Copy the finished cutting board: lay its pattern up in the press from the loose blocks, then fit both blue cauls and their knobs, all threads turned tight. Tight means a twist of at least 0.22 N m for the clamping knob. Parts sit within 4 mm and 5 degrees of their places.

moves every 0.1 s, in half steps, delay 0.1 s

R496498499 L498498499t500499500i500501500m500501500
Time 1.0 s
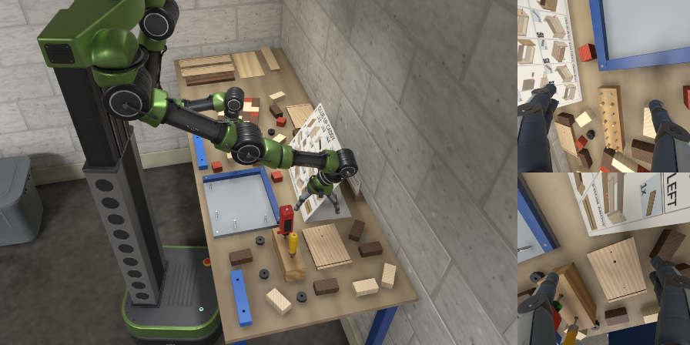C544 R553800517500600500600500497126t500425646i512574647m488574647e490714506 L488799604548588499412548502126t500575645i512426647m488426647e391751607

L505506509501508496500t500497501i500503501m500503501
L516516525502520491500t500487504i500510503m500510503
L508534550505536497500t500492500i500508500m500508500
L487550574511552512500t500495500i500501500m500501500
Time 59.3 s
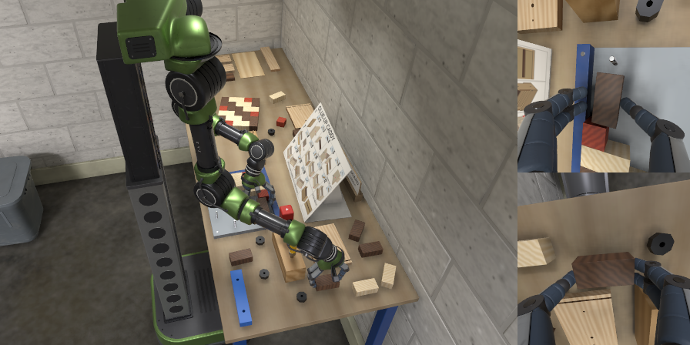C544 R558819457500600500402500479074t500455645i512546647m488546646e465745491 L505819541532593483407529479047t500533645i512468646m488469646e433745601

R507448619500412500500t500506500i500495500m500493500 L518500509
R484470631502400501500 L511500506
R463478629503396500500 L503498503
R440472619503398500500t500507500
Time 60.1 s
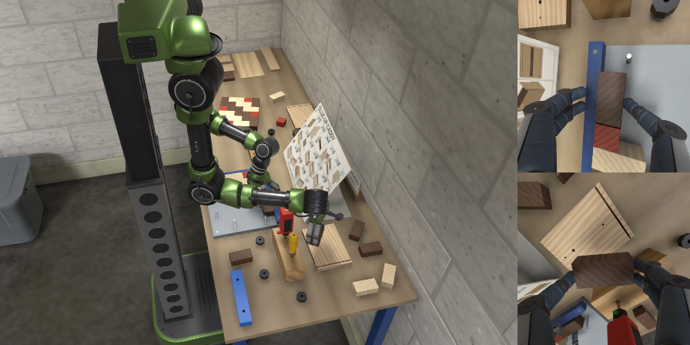C544 R549803494501600499471500404075t500454645i512546647m488546647e458745493 L509819543532593483406528479051t500536645i512468646m488468646e435745600

Rm500492500 Lt500496500
hold
R497498500502500501500 Lt500495500
hold
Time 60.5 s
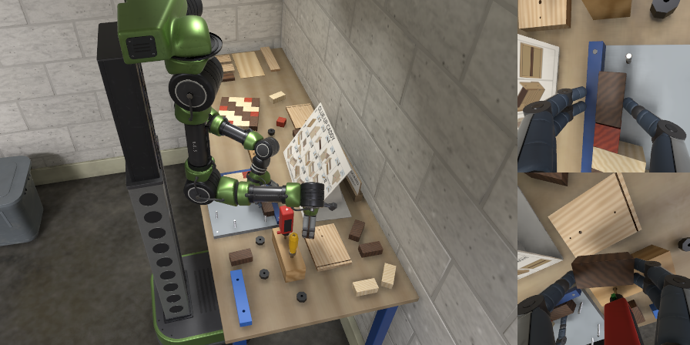C544 R544800498501600500485500401075t500454645i512546647m488546647e456745494 L509819543532593483406528479050t500535645i512468646m488468646e435745600

Lt500495500
hold
Lt500495500
R499500502
R499500504 L497500500t500495500
R499504520500498500500 L484496495
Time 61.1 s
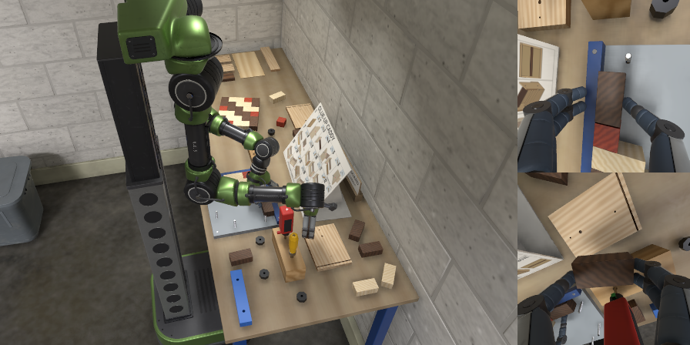C544 R544800498500600500484500401075t500454645i512546647m488546647e456745494 L509819543532593483406528479050t500534646i512468646m488468646e435745600

R500510538500496500500 L469488493t500495499
R497518562500492500500 L473466501500492500500t500496499
R493522579500490500500 L487442523500482500500t500501499
R484524597500488500500 L508426560502456504500t500504500
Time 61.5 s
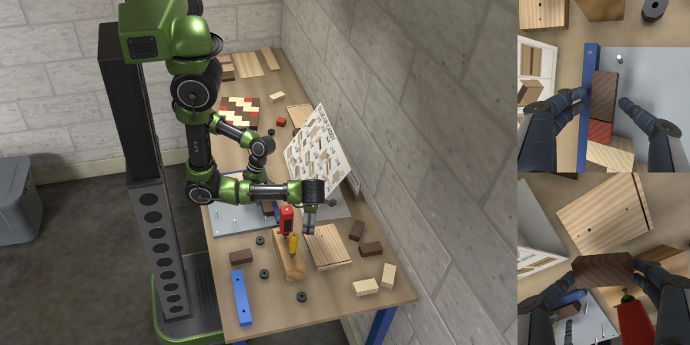C544 R544802505500600500487500401075t500454645i512546647m488546647e456745493 L505816543533593484407528477045t500529645i512468646m488468646e433745602

R475526611500486500500 L521422599502430507500
R459524618501482498500 L529432626501408511500
R443520619501480498500 L532442642500398513500
R421514608503478500500 L536448647500394513500
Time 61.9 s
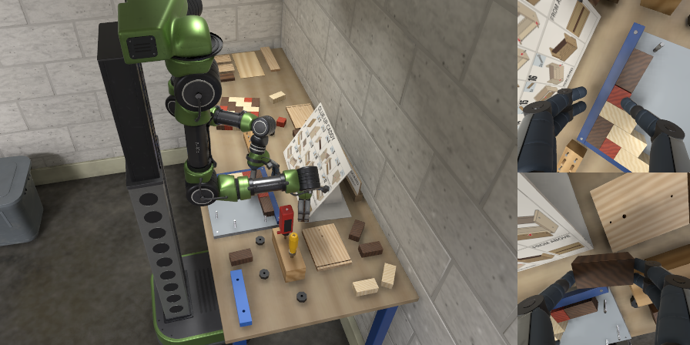C544 R540807525500600499497499400075t500454645i512546647m488546647e455745492 L510803561532595499424524439048t500533645i512468646m488468646e426745604

R401506595503478500500 L537452648498392512500
R380502573502478501500 L540452648497392510500
R365500550502478501500 L542452649494392511500t500504500i500495500m500495500
R357500528502478501500 L542452649492390509500t500513500i500487500m500487500
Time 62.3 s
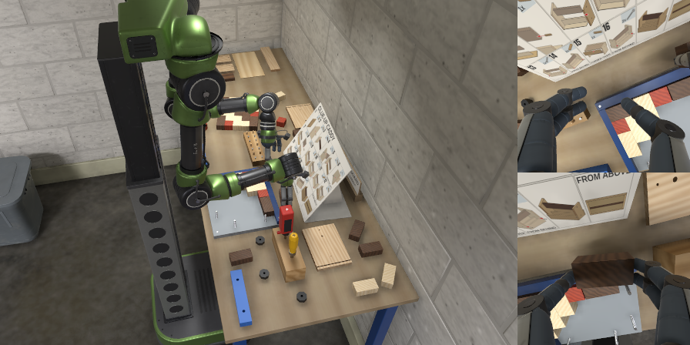C544 R522809541500600499511499401075t500454645i512546647m488546647e448744488 L517794588519597514476518405049t500534645i512468646m488468646e424744602

R360502511503482500500 L542452652492390507500t500520500i500479500m500479500
R388512499502486501500 L542454652491390505500t500519500i500481500m500481500
R421522496502490501500 L544458653490388502500
R458520495 L546466653489386501500t500506500m500494500
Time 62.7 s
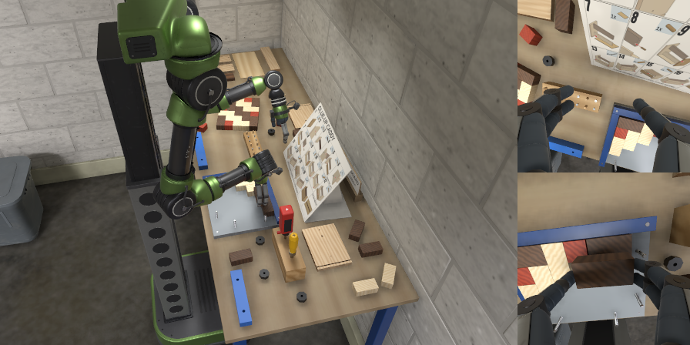C544 R499810544500600499521499402075t500454645i512546647m488546647e437740475 L524786615504599515541512410089t500553646i512448647m488448647e432745600

R481510498 L551476654488384498500
L560498646490386497500i500499500
L569524635491388495500
L576560613493400492500
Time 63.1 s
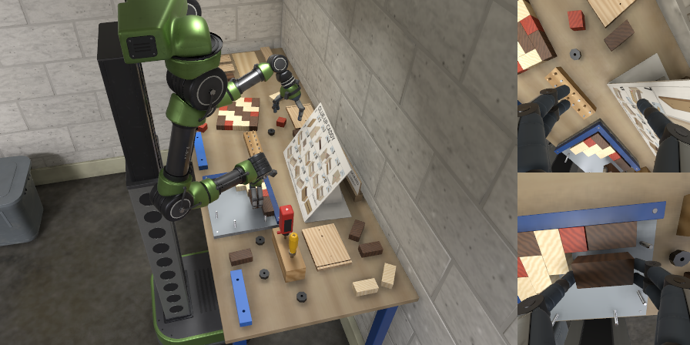C544 R496812543500600500523500403075t500454645i512546647m488546647e435739472 L533783641496600506590506458096t500557646i512445647m488444647e444745605

L578592594496414492500
L570616572499432492500
L560626556501448493500
L544616541502464494500
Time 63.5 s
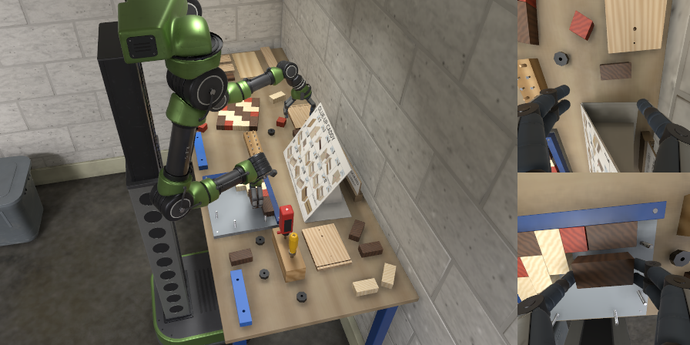C544 R496812544500600500523500403075t500454645i512546647m488546647e435739472 L547800657497600500600503508096t500557646i512444647m488444647e455742612

L531594528501478496500
L517556514503488497500
hold
L500504500
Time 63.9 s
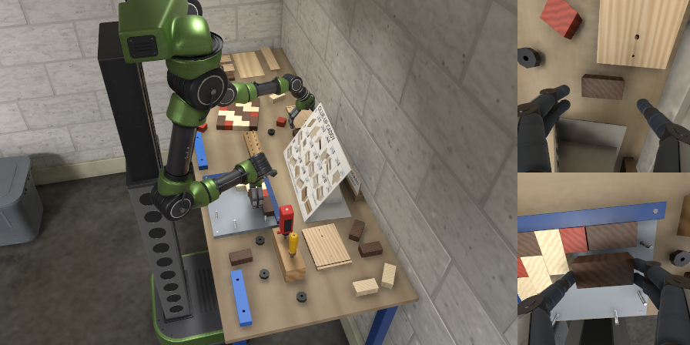C544 R496812544500600500523500403075t500454645i512546647m488546647e435739472 L552815662499600499598501522096t500557646i512444647m488444647e462739617

L498500499
hold
hold
hold
hold
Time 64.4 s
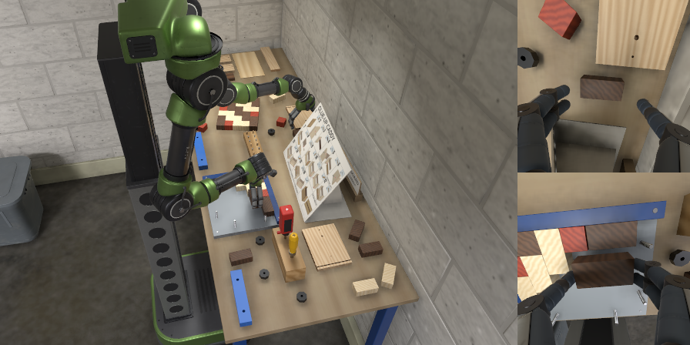C544 R496812543500600500523500403075t500454645i512546647m488546647e435739472 L553815662500600500598500522096t500557646i512444647m488444647e463739617

hold
R500500497 L498498496
hold
L500498497
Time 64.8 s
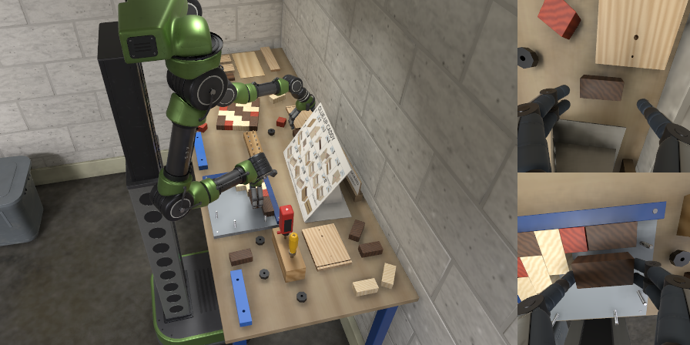C544 R496812543500600500523500403075t500454645i512546647m488546647e435739472 L553815662500600500598500522096t500557646i512444647m488444647e463739616

hold
hold
R498520499 L495524496498500499500t500499500i500501500
R498538499 L492550494t500493501i500506501m500505501
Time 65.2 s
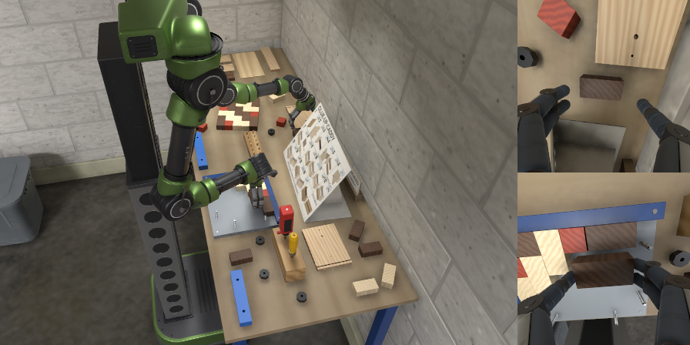C544 R496812543500600500523500403075t500454645i512546647m488546647e435739472 L553815662500600500598500522096t500557646i512444647m488444647e463739616

R501550498 L492562494t500497500i500503500m500503500
R501544498 L497552495t500493500i500508500m500508500
R501532498 L498534499t500497499i500504499m500509499
R498520499t500506500i500495500m500494500 L500518500t500497500i500504500m500504500
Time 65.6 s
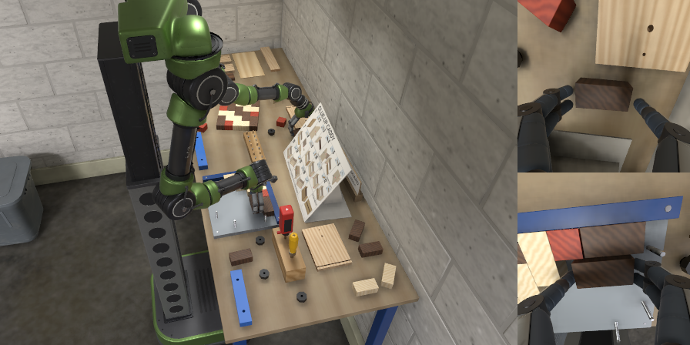C544 R497821543499600500523500403075t500454645i512546647m488546647e437740474 L552825661500600499598500522084t500551646i512450647m488450647e465739617

Rt500502500i500498500m500498500 L498506499t500496500i500504500m500504500
R498500499503500500500t500499500i500501500m500501500 Lt500494500i500505500m500504500
R498490496516500505500t500498500i500502500m500502500 L497496497t500486499i500511500m500511500
R497482497529502508500t500497500i500504500m500504500 L498492499t500477497i500518499m500518499
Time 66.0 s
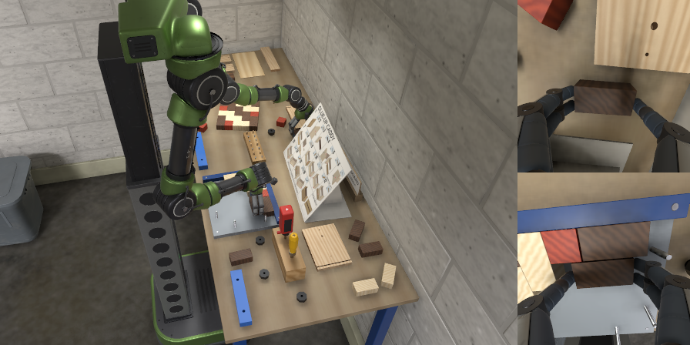C544 R497822543499600501523501403077t500452645i512547647m488547647e437740474 L552827661500600499598500522077t500548646i512454647m488454647e466738618

R496484512528502507500t500496500i500505500m500504500 L498468499
R494492526t500495500m500505500 L493442497t500481498i500516499m500516499
R494498533 L471418482t500486499i500513499m500513499
R496498530 L442412464t500489499i500510499m500510499
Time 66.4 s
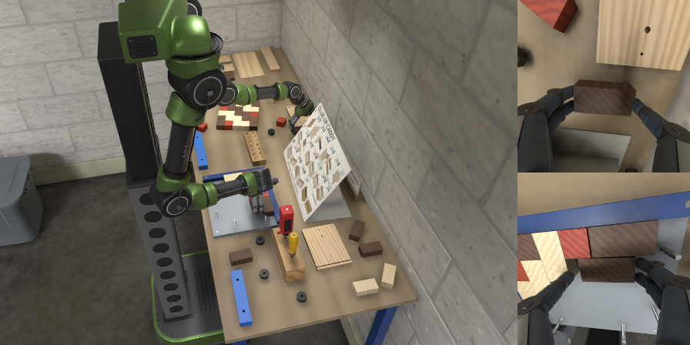C544 R496820546496599514522515404087t500448645i512552647m488552647e434740476 L552821661500600500598500522074t500546645i512455647m488455647e463739617

R496498525 L411428441t500492500i500508500m500508500
R495498519m500499500 L391452425t500493500i500507500m500507500
R496500512 L382476410t500494500i500506500m500506500
L384488402500504500500t500493500
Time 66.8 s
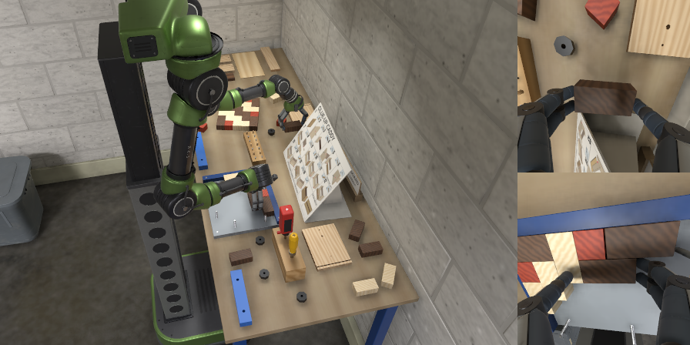C544 R496820551496599514522515404089t500447645i512553647m488553647e437740475 L536809651501600500598500522075t500547645i512455647m488455647e446744607

R499500502m500499500 L388496394500520500500t500492500
Ri500498500 L394498389499540502500i500507500m500507500
Rm500498500 L402498385499556502500t500491500
L409492380499564502500
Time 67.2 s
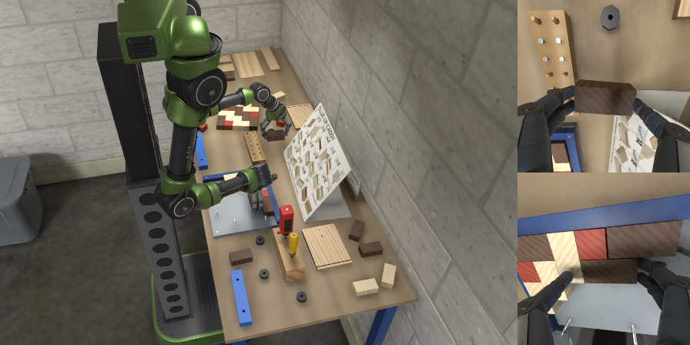C544 R496820551496599514522515404090t500447645i512554646m488554646e438741475 L517808632500600500600500507075t500547645i512455647m488455647e423744595

L415486375500568500500
Ri500497500m500497500 L422480373497570500500
L432474374497568500500
L441470378497562500500
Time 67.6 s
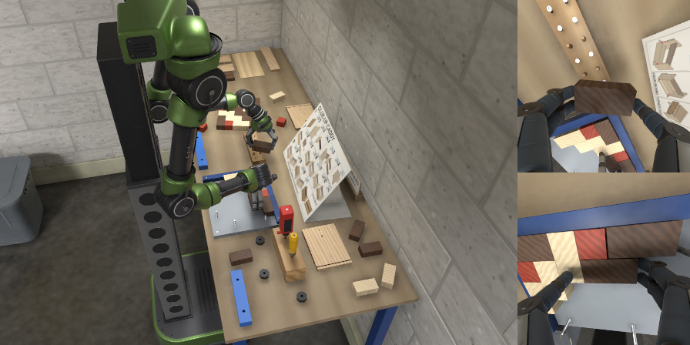C544 R495820551496599514522515404089t500447645i512554646m488554646e438741475 L502805610500600501594500466075t500547645i512454647m488455647e405740591

Ri500497500 L453470396497552500500
Rm500497501 L467476420497540500500
L482486452497524500500
hold
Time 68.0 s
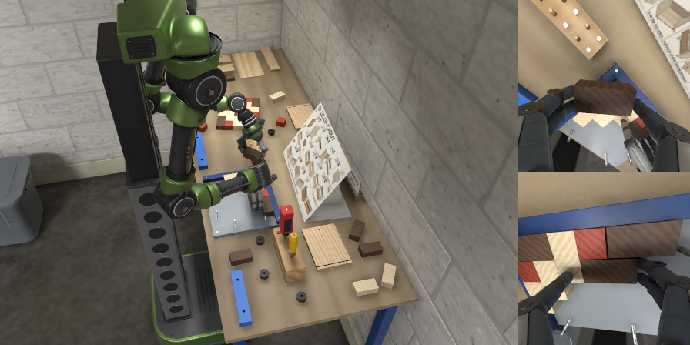C544 R495820551496599515522515404089t500447645i512553646m488553646e438741475 L494800592501600500579500439075t500547645i512454647m488455647e394736598

Ri500496501m500496501
hold
hold
Rm500496500
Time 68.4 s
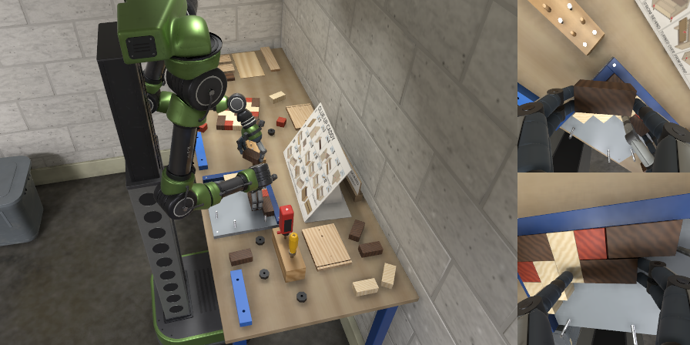C544 R495820551496599514522515404089t500447645i512553647m488553647e438741475 L493800591500600499578499437075t500547645i512454647m488455647e394736599

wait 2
Ri500496500
hold
Rm500496500
hold
L499500502
R500498500
R503496484
R507488469
R509466469m500498500
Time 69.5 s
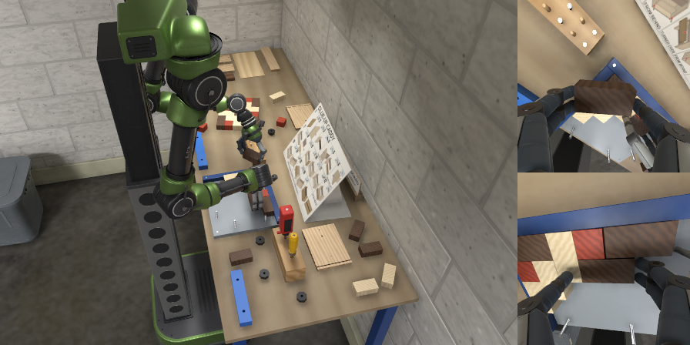C544 R496820549496599515522515404086t500447645i512550647m488550647e437740475 L493800591500600499578499437075t500547645i512454647m488455647e394736599

R516440477i500502500m500502500
R534412476m500503500
R556396468498504499500i500503500
R578390460498508499500
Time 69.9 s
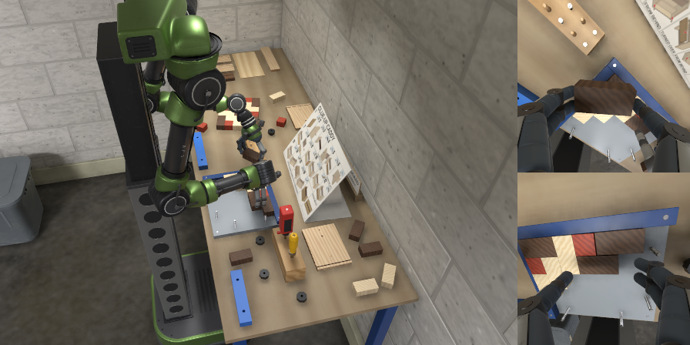C544 R500808545496599515522516404087t500447645i512551647m488551647e433739477 L493800591500600499578499437075t500547645i512454647m488455647e394736599

R590392455496512499500
R599396451494518501500
R603398449493524499500
R608404446493530499500
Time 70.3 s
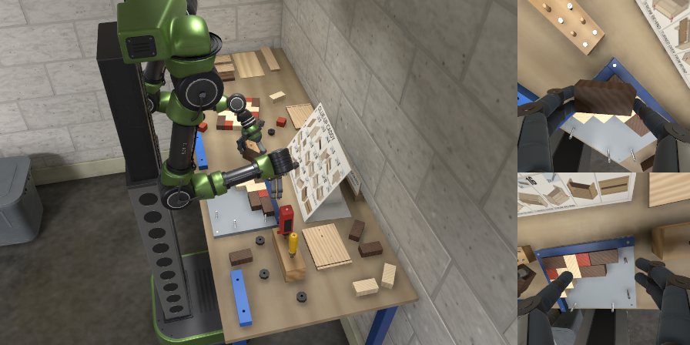C544 R516789536498599514513514402088t500447645i512552647m488552647e436742485 L493800591500600499578499437075t500547645i512454647m488455647e394736599

R610412443490536500500t500496500i500504500m500504500
R617424440489542501500
R621436438487548500500
R627450438487548500500
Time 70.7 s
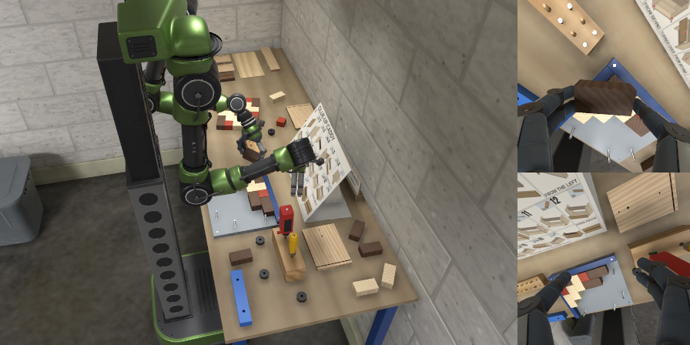C544 R536774526500600509490509401094t500443645i512555647m488555647e451745492 L493800591500600499578499437075t500547645i512454647m488455647e394736599

R630462438487548500500
R634474441489540501500
R637486448492532501500
R640508466494520501500
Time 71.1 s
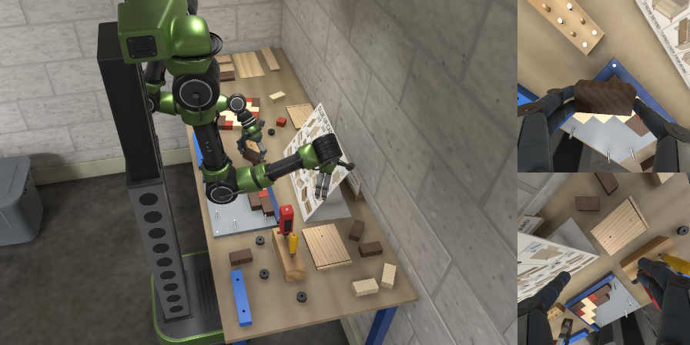C544 R560767515500600502463502407095t500443645i512556647m488556647e471744494 L493800591500600499578499437075t500547645i512454647m488455647e394736599

R635532485
R617568504498504499500
R596600515
R570626518
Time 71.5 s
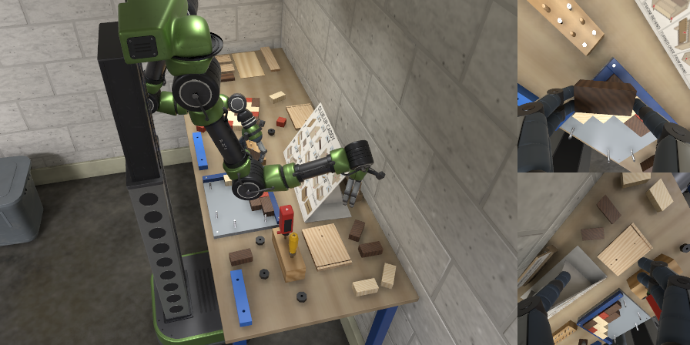C544 R584775512499600500457499410096t500443645i512556647m488556647e491740494 L494800591500600499578499437075t500547645i512454647m488455647e394736599

R549638516
R530644511
R517640508
R508622506
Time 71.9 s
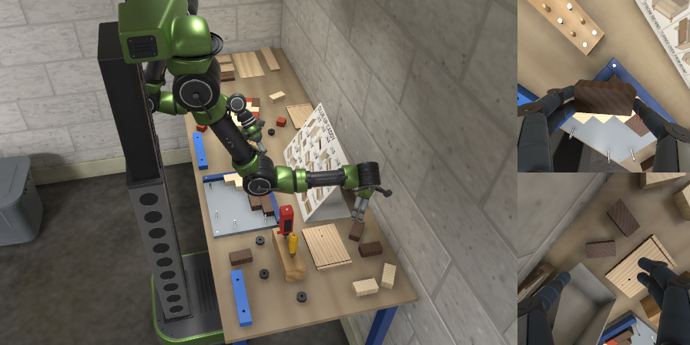C544 R593799514499600500457499410096t500443645i512556647m488556647e499737495 L493800591500600499578499437075t500547645i512454647m488455647e393736599

R502596504
R499558504
hold
R496506502
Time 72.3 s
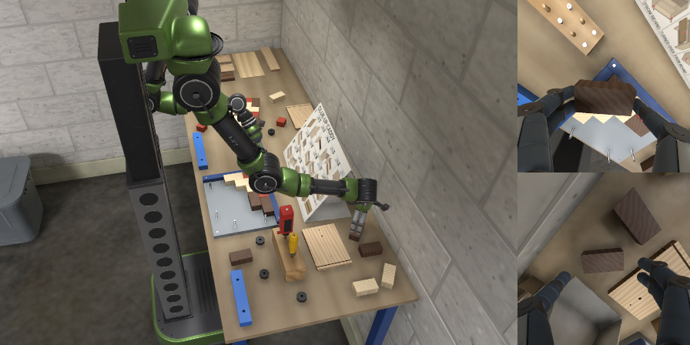C544 R594815515499600500457500410096t500443645i512556647m488556647e504734495 L494800591500600499578499437075t500547645i512454647m488455647e393736599

hold
hold
hold
R495526503t500504500i500496500m500496500
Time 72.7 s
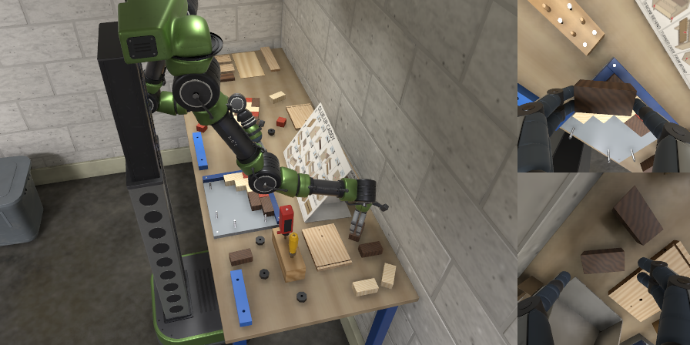C544 R594815515500600500457500410096t500443645i512556647m488556647e504734495 L493800591500600499578499437075t500547645i512454647m488455647e393736599

R491552505t500505500i500497500m500497500
R491562505t500515501i500490501m500490501
R496552502t500506500i500495500m500495500
R497534500t500505500i500496500m500496500
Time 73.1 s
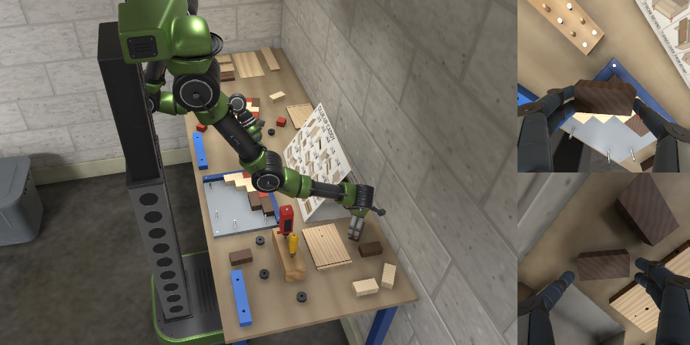C544 R593823516500600500457500410081t500452646i512550647m488550647e506733496 L493800591500600499578499437075t500547645i512454647m488455647e394736599

R498520499t500499499i500497499m500497499
Rt500502500i500499500m500499500
R497500500t500513499i500491500m500491500
Rt500524497i500485499m500484499
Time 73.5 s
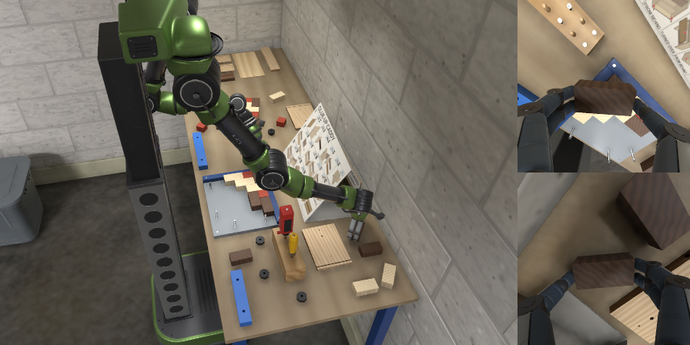C544 R593827516500600500457500410077t500453645i512548647m488548647e509731496 L493800591500600499578499437075t500547645i512454647m488455647e394736599

R499490502t500523497i500483499m500483499
R500464500t500520498m500484499
R498432499t500514499i500487500m500487500
R496392499t500511500i500490500m500490500
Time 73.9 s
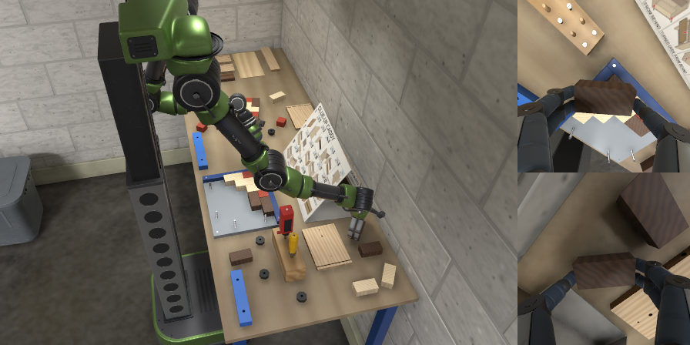C544 R593824516500600500457500410074t500456645i512547647m488547647e508732496 L494800591500600499578499437075t500547645i512454647m488455647e393736599

R491362498t500509500i500492500m500492500
R485344496t500508500i500493500m500493500
R477342494
R459346490i500492500m500492500
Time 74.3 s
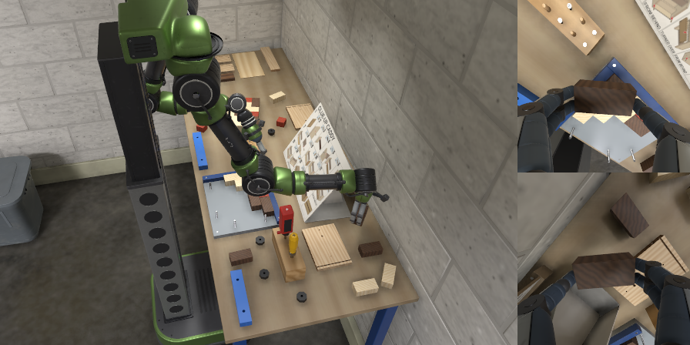C544 R592800515501600500457500410075t500455645i512547647m488547647e499737495 L493800591500600499578499437075t500547645i512454647m488455647e393736599

R440354488t500510500
R414370485m500491500
R394392489500498500500t500511499i500491500
R370440506502490501500
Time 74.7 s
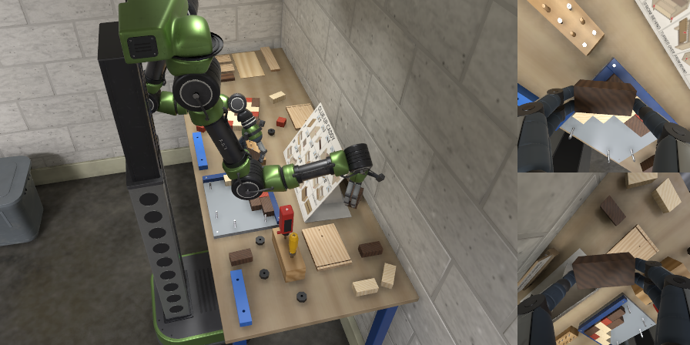C544 R581775513501600500457500410075t500455646i512547647m488547647e491740494 L494800591500600499578499437075t500547645i512454647m488455647e394736599

R356484526500482503500
R351524545500476503500
R355546556499472502500
R359558561499470502500
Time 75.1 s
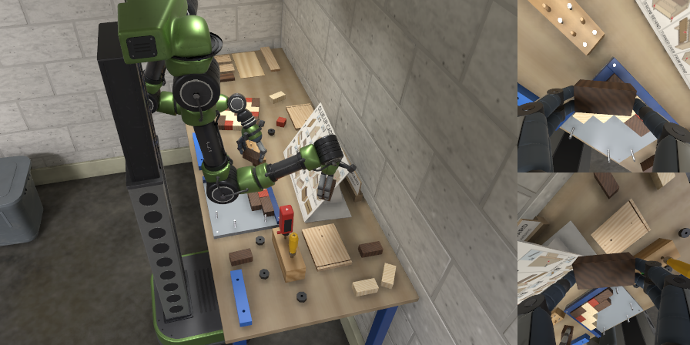C544 R556772518501600500467501406074t500455645i512547647m488547647e471744494 L493800591500600499578499437075t500547645i512454647m488455647e394736599

R361562561500468503500t500509500i500492500m500492500
R363564559502468501500
R366566559502470501500
R366566559502470501500
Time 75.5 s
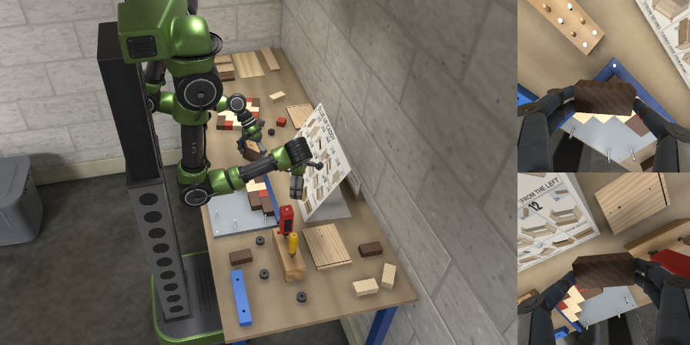C544 R531783529501600500486500401075t500455646i512547647m488547647e449744490 L493800591500600499578499437075t500547645i512454647m488455647e394736599

R366568559502470501500t500511499i500491500m500491500
R366568559502470501500
R366568559502470501500
R370570557502472501500
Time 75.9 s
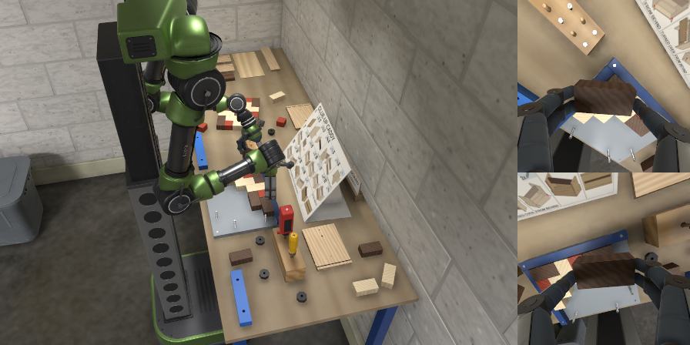C544 R507796540501600499504499400074t500455645i512547647m488547647e436741479 L493800591500600499578499437075t500547645i512454647m488455647e394736599

R376572555502474501500
R402572545502478501500
R431564532502484501500t500509500i500492500
R462542518m500492500
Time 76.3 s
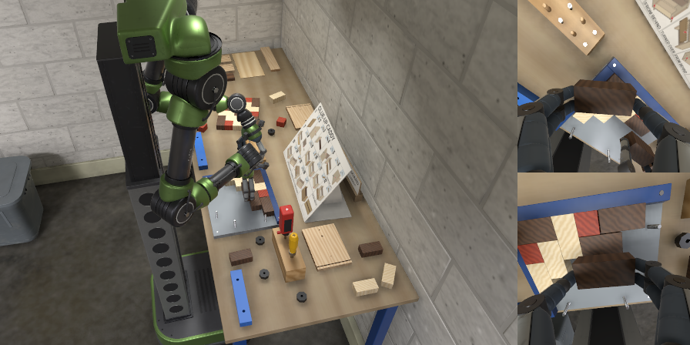C544 R487808549501600499520499402074t500455645i512547647m488547647e438738465 L493800591500600499578499437075t500547645i512454647m488455647e394736599

hold
R495504503t500510499
Rt500511499i500491500m500491500
Rt500512499m500490500
Rt500511499
